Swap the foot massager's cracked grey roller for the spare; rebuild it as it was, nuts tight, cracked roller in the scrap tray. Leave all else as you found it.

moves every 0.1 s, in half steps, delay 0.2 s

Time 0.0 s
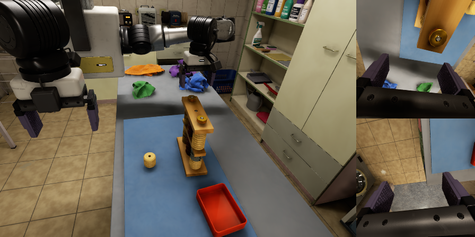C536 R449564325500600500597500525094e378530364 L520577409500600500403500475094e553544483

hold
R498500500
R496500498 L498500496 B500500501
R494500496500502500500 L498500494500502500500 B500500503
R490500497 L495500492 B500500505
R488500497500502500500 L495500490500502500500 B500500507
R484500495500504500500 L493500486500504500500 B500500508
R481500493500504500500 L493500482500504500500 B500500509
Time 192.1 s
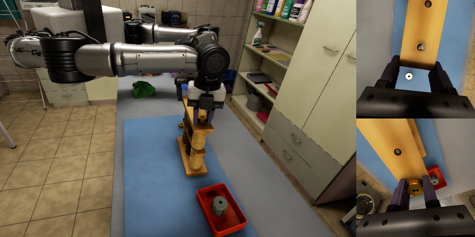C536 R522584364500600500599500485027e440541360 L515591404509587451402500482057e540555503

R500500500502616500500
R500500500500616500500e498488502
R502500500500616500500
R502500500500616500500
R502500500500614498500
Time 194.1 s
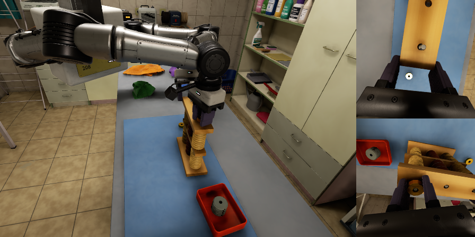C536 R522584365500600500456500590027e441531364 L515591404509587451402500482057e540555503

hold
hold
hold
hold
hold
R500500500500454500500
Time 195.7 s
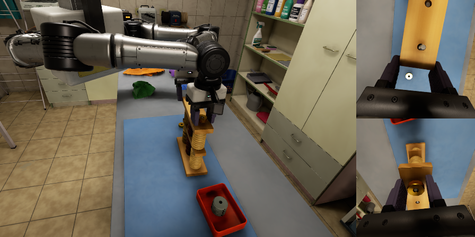C536 R522584364500600500404501470038e440536361 L515591404509587451402500482057e540555503

R500500502500384500500
R500500500500384500500
R500500498500386500500
R500500500500384500500
R500500500500384500500
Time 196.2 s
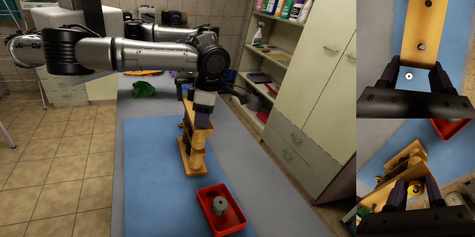C536 R522584364500600500486500401038e441538361 L515591404509587451402500482057e540555503

R500500500500384500500
R500500500500386500500
R500500500500384500500
R500500500500384500500
R500500500500384500500
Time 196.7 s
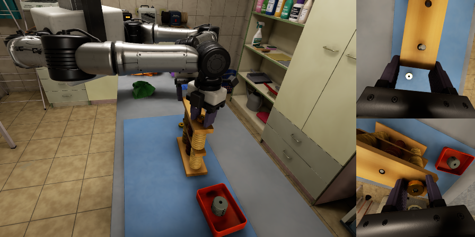C536 R522584365500600500578500438038e441540360 L515591404509587451402500482057e540555503

R500502500500386500500
R500500500500384500500
R500500500500384500500
R500500500500386500500
R500500500500386500500
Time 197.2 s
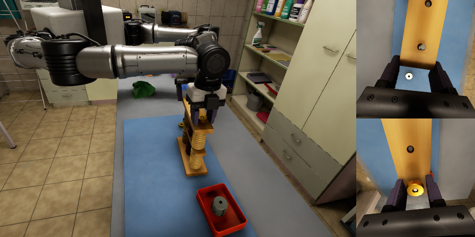C536 R522584365500600500597500526038e441542360 L515591404509587451402500482057e540555503

R500500500500384500500e500498500
R500500500500392500462
R500500500500430500500
hold
R500500500500498500500
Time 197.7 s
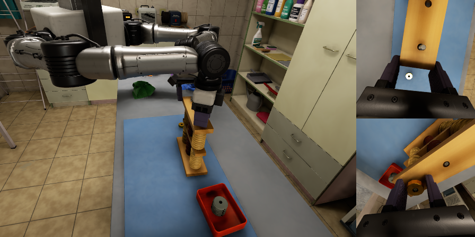C536 R522584365500600500529500596038e441543359 L515591404509587451402500482057e540555503

R500500500500512500500
R500500500500546500500
R500500500500584500500
R500500500500606500500
R500500500500612500500
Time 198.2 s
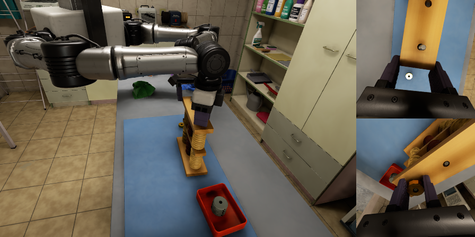C536 R522584364500600500538500592029e441543359 L515591404509587451402500482057e540555503

R500500500500614500500
R500500500500616500500
R500500500500616500500
R502500500500616500500
R502500500500614500500
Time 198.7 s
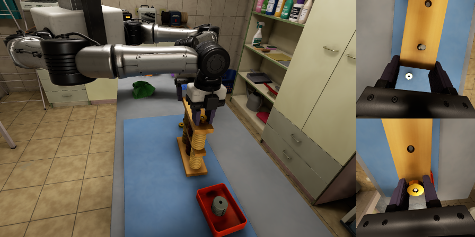C536 R522584364500600500599500516029e440542360 L515591404509587451402500482057e540555503

R500500500500614500500e500490502
R500500500500616500500
R502500500500616500500
R502500500500616500500
R502500500500614500500
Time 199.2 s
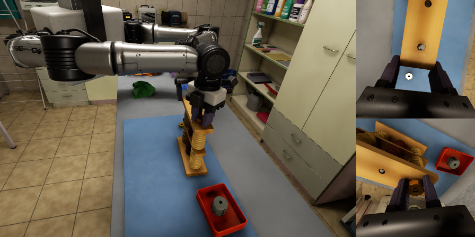C536 R522584364500600500564500423029e440540360 L515591404509587451402500482057e540555503

R500500500500614498500
R500500500500616498500e500484502
R502500500500616500500
R502500500500614500500
R502500500500614500500
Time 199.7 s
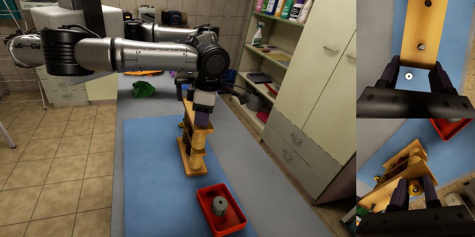C536 R522584364500600500467500406029e440538361 L515591404509587451402500482057e540555503

R502500500500616498500
R502500500500616500500
R502500500500616500500
R502500500500614500500
R500500498500614500500
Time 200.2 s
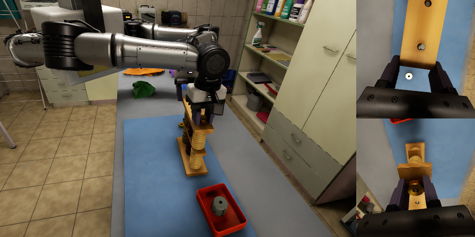C536 R522585365500600500402500480029e441536362 L515591404509587451402500482057e540555503

R500500498500616500500
R502500500500616500500
R500500500500614500500
R500500500500608500510
R500500500500572500500
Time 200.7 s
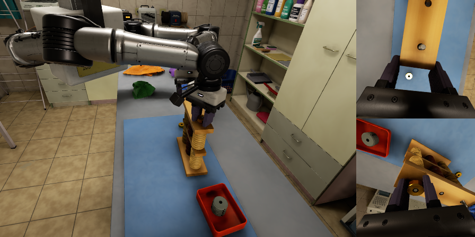C536 R522585365500600500432500574029e441533363 L515591404509587451402500482057e540555503

R500500500500532500500
hold
hold
hold
hold
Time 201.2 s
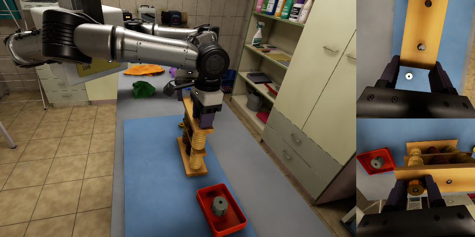C536 R522585364500600500469500595039e441531363 L515591404509587451402500482057e540555503

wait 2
R500500500500454500500e500498502
R500500500500408500500
R500500500500386500500
R500500500500384500500
R500500498500384500500
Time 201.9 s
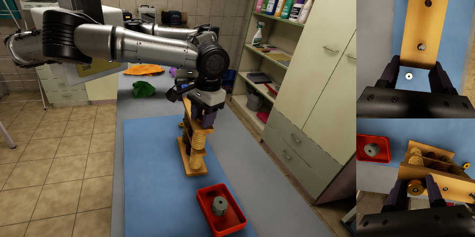C536 R522585365500600500441500581039e441532364 L515591404509587451402500482057e540555503

R500500498500384500500
R500500500500384500500
R500500502500384500500
R500500500500384498500
R500500500500384500500
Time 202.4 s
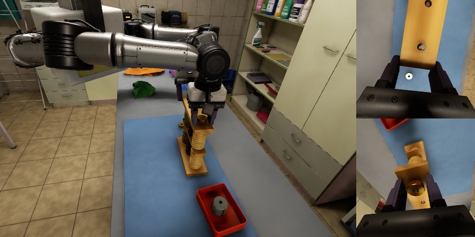C536 R522585364500600500400500491039e441535362 L515591404509587451402500482057e540555503

R500500500500384500500
R502500502500384500500
R500500500500384500500
R500500500500384500500
R500500500500384500500
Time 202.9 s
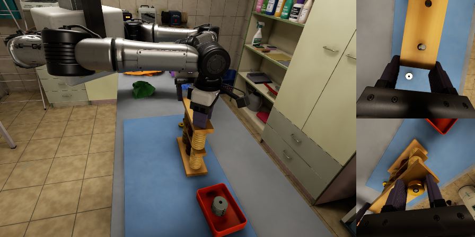C536 R522584365500600500458500409039e441538361 L515591404509587451402500482057e540555503

R500500500500384500500
R500500500500384500500e498502498
R500500500500384500500
R500500498500384500500
R500502500500384500500
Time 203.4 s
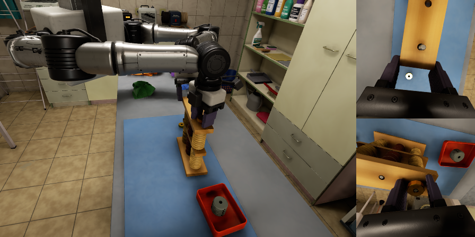C536 R522585365500600500565500424039e441540360 L515591404509587451402500482057e540555503

R500500500502384500500
R500500500500384500500
R500500498500384500500
R500500500500384500500
R500500500500384500500
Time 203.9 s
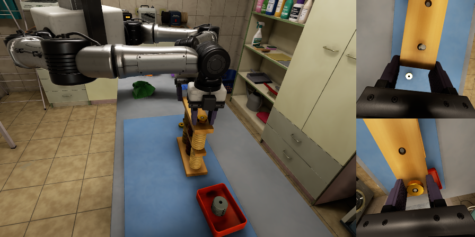C536 R522585364500600500598500518039e441542360 L515591404509587451402500482057e540555503

R500500500500384500500
R500500500500384500500
R500500500500392500500
R500500500500430500500
hold
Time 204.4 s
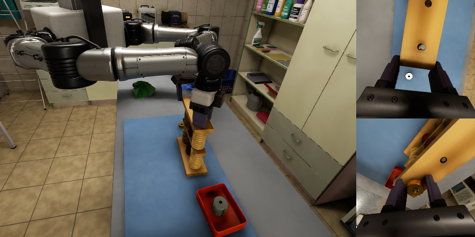C536 R522585364500600500535500594039e441544359 L515591404509587451402500482057e540555503

R500500500500496500500
hold
R500500500500500500461
R500500500500502500500
hold
R500500500500504500500
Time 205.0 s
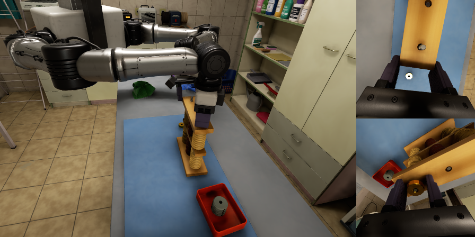C536 R522585364500600500514500599038e441544359 L515591404509587451402500482057e540555503

R500500500500510500500
R500500500500544500500
R500500500500582500500
R500500500500604500500e500488502
R500500500500608500500
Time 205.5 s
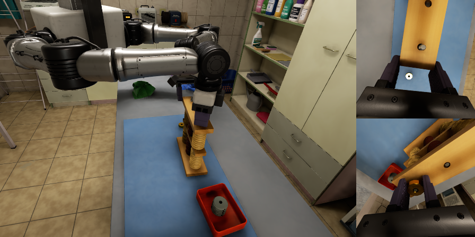C536 R522585364500600500536500593028e441544359 L515591404509587451402500482057e540555503

R500500500500610500500
R500500500500612500500
R500500500500612500500
R500500500500612500500
R500500500500612500500
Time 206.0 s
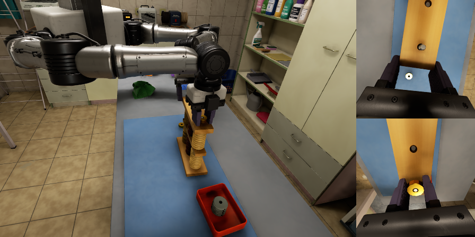C536 R522585364500600500597500522028e440542360 L515591404509587451402500482057e540555503

R502500500500610500500
R502500500500610500500
R502500500500612500500
R500500500500612500500
R500500500500612500500e498488502
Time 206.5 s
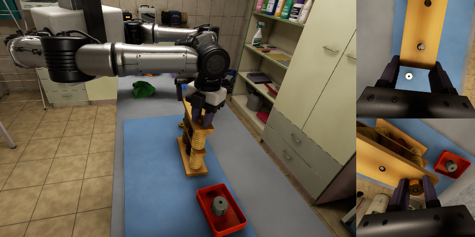C536 R522585364500600500578500438028e441541360 L515591404509587451402500482057e540555503

R502500500500612500500
R502500500500610500500
R502500500500610500500
R502500500500612498500
R502500500500612498500
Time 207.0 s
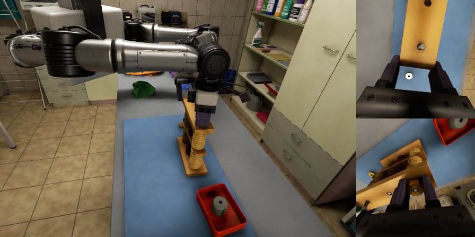C536 R522585364500600500481500402028e441539361 L515591404509587451402500482057e540555503

R502500500500612500500
R502500500500612500500
R502500500500612498500e498484504
R502500498500610498500
R502500498500610500500
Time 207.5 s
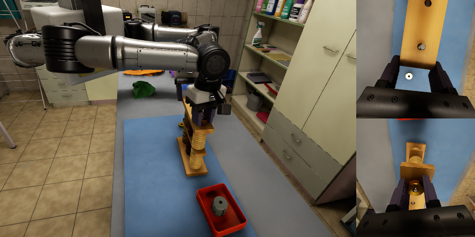C536 R522585365500600500407500464028e441537361 L515591404509587451402500482057e540555503

R502500498500612500500
R502500498500612500500
R500500500500610500500
R500500500500604500511
R500500500500570500500
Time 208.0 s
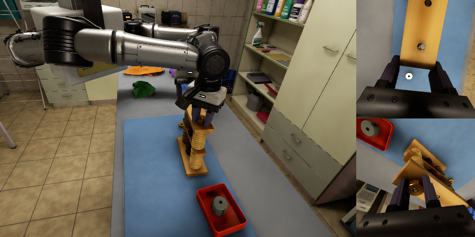C536 R522585365500600500419500558028e441534363 L515591404509587451402500482057e540555503

R500500500500532500500
hold
hold
hold
hold
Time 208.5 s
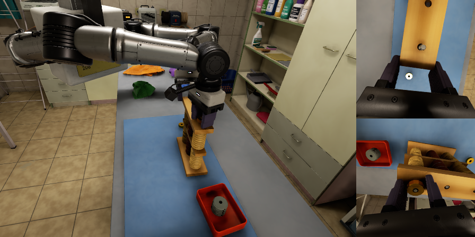C536 R522585365500600500450500587039e441532363 L515591404509587451402500482057e540555503

hold
R500500500500456500500
R500500500500410500500
R500500498500390500500
R500500498500388500500
R500500500500388500500
R500500502500388498500
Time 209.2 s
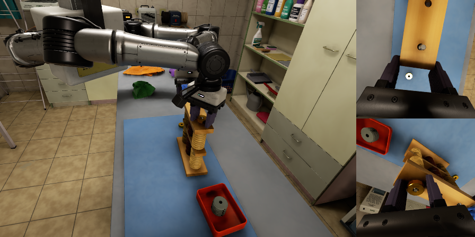C536 R522585364500600500414500551039e441534362 L515591404509587451402500482057e540555503

R500500500500388498500
R500500500500390500500
R500500500500388500500
R500500500500388500500
R500500500500388500500e500502500
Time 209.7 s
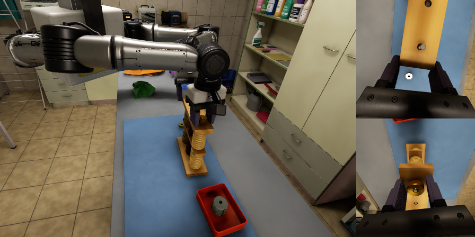C536 R522585364500600500410500456039e440537361 L515591404509587451402500482057e540555503

R500502500500388500500
R500500500500388500500
R500500500500390500500
R500500500500388500500
R500500500500388500500
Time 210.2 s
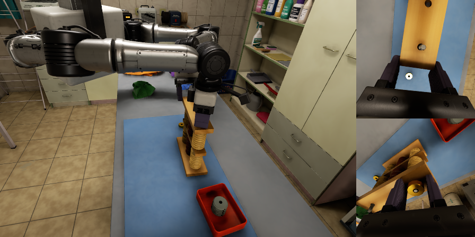C536 R522585364500600500489500401039e441539361 L515591404509587451402500482057e540555503

R500500500500388500500
R500500500500388500500
R500502500500388500500
R500500500500388500500
R500500500500388500500
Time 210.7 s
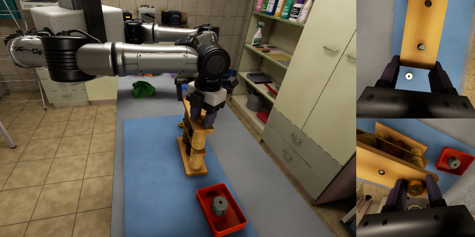C536 R522585364500600500578500437039e441541360 L515591404509587451402500482057e540555503

R500500500500388500500
R500500500500388500500
R500500500500388500500
R500500500500388500500
R500500500500388500500
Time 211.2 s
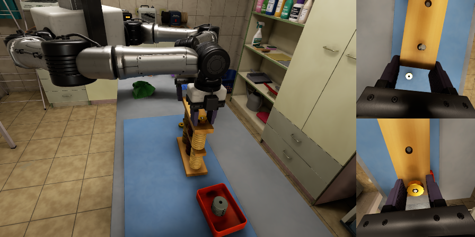C536 R522585365500600500597500523039e441543360 L515591404509587451402500482057e540555503

R500500500500388500500
R500500500500396500500
R500500500500434500500
R500500500500474500500
hold
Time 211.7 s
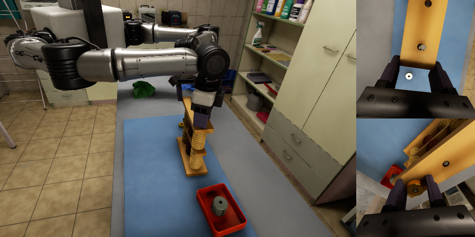C536 R522585365500600500525500597039e441544359 L515591404509587451402500482057e540555503

hold
R500500500500502500461
hold
R500500500500504500500
R500500500500510500500
R500500500500544500500
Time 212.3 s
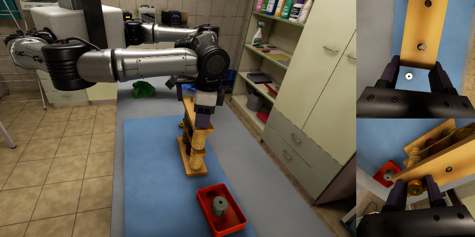C536 R522585365500600500515500599039e441545359 L515591404509587451402500482057e540555503

R500500500500576500500e500490502
R500500500500574500500
R500500500500478500500
hold
hold
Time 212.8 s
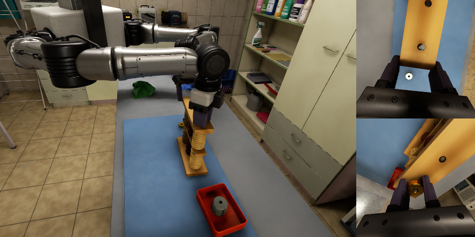C536 R522585364500600500553500585027e440543359 L515591404509587451402500482057e540555503

hold
hold
R500500500500520500500
R500500500500542500500
R500500500500552500500
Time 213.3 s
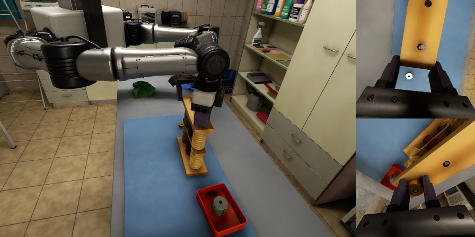C536 R522585364500600500534500594027e441544359 L515591404509587451402500482057e540555503

R500500500500548500500
R500500500500530500500
hold
hold
R500500500500516500500
